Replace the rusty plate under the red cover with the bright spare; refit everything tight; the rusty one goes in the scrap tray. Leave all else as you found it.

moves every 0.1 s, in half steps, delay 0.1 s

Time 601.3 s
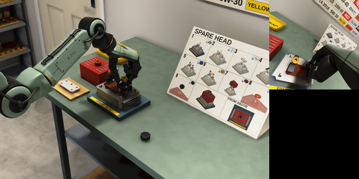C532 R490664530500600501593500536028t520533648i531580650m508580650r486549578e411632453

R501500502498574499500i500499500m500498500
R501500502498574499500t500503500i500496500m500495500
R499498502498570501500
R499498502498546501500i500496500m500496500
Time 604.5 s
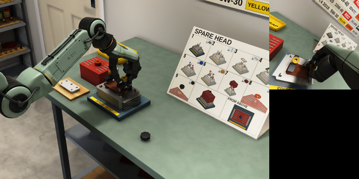C532 R490664530499600501593501537027t520534648i530579650m508580649r487549574e411632453

R501498502499574498500t500500501i500499501m500499501r500500504
R501498502499576498500t500504500i500496500m500495500
R501498502498572499500t500505500i500495500m500494500
R501496502498548499500t500502499i500498499m500498499
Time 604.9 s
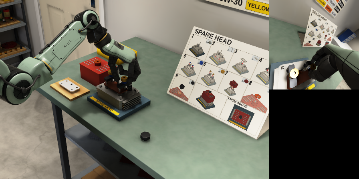C532 R490664531499600501598501482024t520534649i530578650m508578650r487548579e412625464

R500496500498516499500t501508498i500496499m500497498r500500498
R499498498499474498500t501516495i499492497m500493496r500500496
R499498498499440498500t502523492i498488496m499489495
R501496498500428500500t502521493r500500496
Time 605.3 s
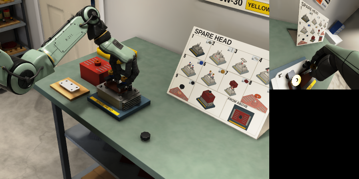C532 R490664531500600500599500483017t520539648i531575649m508576649r487548577e411627461

R501498498500426500500r500500497
R501498498502428499500r500500497
R501496498502430499500t501520493m500491497r500501497
R501496498502430499500r500501497
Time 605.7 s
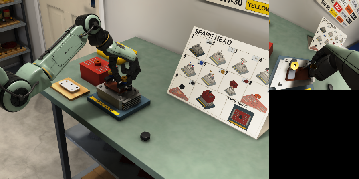C532 R490664531500600499593501538016t521540647i530575649m507575648r487548573e411633451

R501498498502430499500
R503498497502432501500i499489497r500501497
R503498497502432501500
R502498499502430499500
